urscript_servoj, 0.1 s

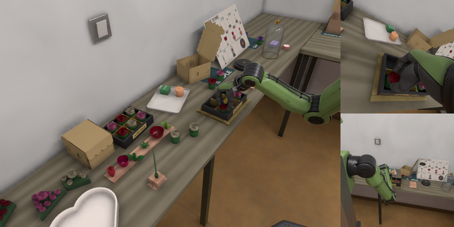R joints 9 24 116 -97 42, 486 -320 60, 0 0 -100, 77 -63 -1, 31, tips 15 24 125, 24 69 125, 6 71 125, -10 40 65. Torso joints 687. Base. Camera 383 555 723, 29 -72 -63, -94 -35 -4
servoj([0.1498, 0.4136, 2.0294, -1.6862, 0.7283])
rq_move(172)
set_thumb([0.015, 0.024, 0.125])
set_index([0.024, 0.069, 0.125])
set_middle([0.006, 0.071, 0.125])
set_ring([-0.010, 0.040, 0.065])
set_torso([0.687])
set_base([0.000, 0.000, 0.0000])

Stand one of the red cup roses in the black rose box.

servoj([0.1501, 0.4128, 2.0300, -1.6872, 0.7277])
rq_move(141)
set_thumb([0.015, 0.016, 0.125])
set_index([0.024, 0.077, 0.125])
set_middle([0.006, 0.078, 0.125])
set_base([0.000, 0.000, 0.0001])
